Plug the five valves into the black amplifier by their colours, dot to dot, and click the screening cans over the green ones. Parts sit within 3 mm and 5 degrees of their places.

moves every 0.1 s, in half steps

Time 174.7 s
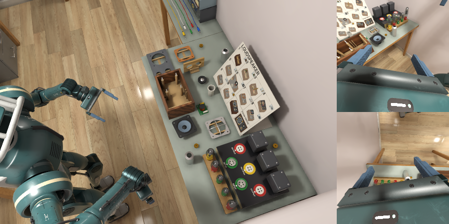C563 R456761297500600501446499584110e423662244 L412765389581548465451522416110e305779419

hold
R500496500 L500496500
R500488500e500488500 L500488500e500488500
R500484500e501482502 L500484500e499482498
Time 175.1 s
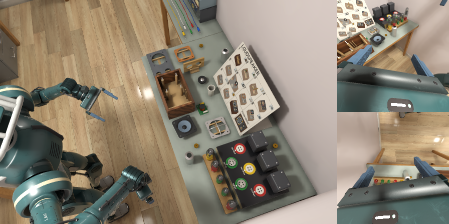C563 R456759297500600501446499584110e423661244 L412763389581548465451522416110e305778419

R500490500e501486502 L500490500e499486498
hold
L500500500
hold
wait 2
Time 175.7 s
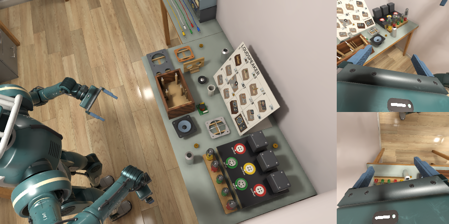C563 R456759297500600501446499584110e423659245 L412763389581548465451522416110e305777419

B505500507
B515499521
B528499538
B539499553
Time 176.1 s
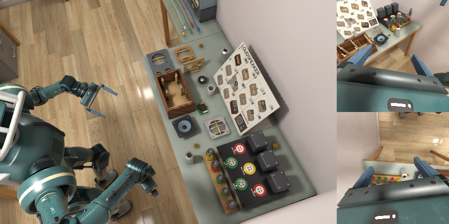C563 R462758306500600501441499581110e432659253 L413762396583548470456522413110e304777420

B546499563
B549499567
B548499567
B544499561
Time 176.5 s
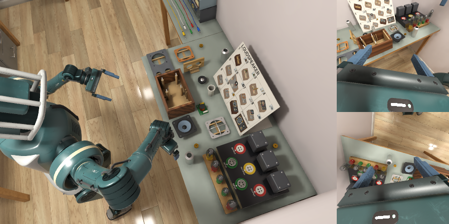C563 R480759342500600501426499568110e461659284 L414763421587548487474522406110e303777423

B536499551
B526500536
B513500519
hold
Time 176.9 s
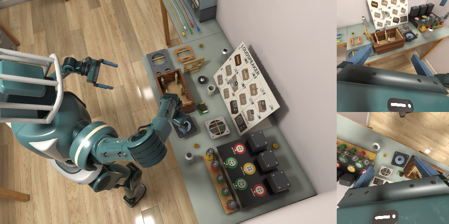C563 R486759365500600500419499559110e474659305 L413763435588548496484521404110e302777425

hold
hold
hold
hold
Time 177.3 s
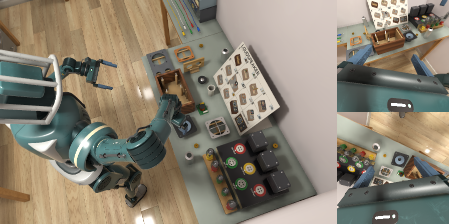C563 R486759364500600501419499559110e474659304 L412763435588548497484522404110e301777425

hold
hold
hold
R500504500500496500500
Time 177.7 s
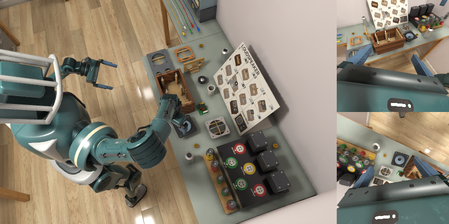C563 R486759364500600501419499559110e474659304 L412763435588548497484522404110e301777425

R498508501501488502500
R498512504503480500500e516518491
R498516507504474499500e520526487
R498522507506466501500e524534485
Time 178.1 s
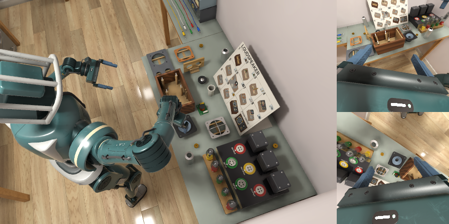C563 R486762365499600503411498545110e477663303 L412763435588548497484522404110e301777424

R497526510507460500500e527542482
R497528512509454498500e529550478
R495532514510448497500e529556476
R495532516514444495500e530564473
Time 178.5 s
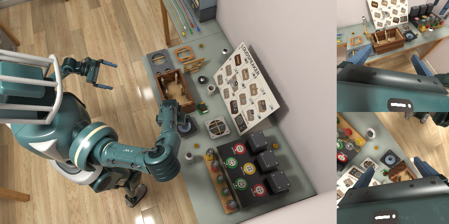C563 R485767367499600509401498516110e483673298 L412763435588548497484522404110e302777425

R494534519517442492500e528572467
R497534522519438488500e524580465
R501532524521438484500e518588464
R502530526521438482500e512592463
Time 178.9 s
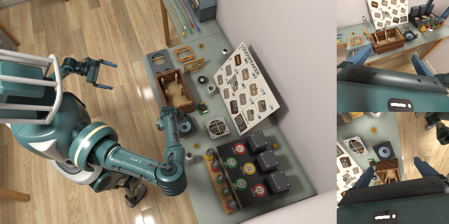C563 R485775373501597524406510466110e488690291 L412762435588548497484522404110e301777425

R504528525523440478500e503598460
R508526524524442472500e494602455
R514520522524444465500e484604455
R520516517520448460500e475604456
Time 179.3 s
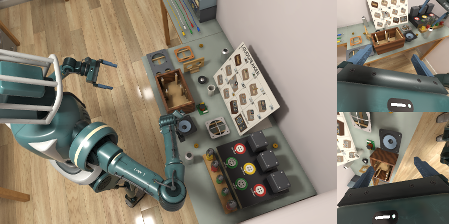C563 R488780377509591541433536435110e487712282 L412762435588548497484522404110e301777425

R526514511518454457500e463602458
R533512500514462452500e452598456
R537508492510468450500e443590457
R541508482503472448500e434588462
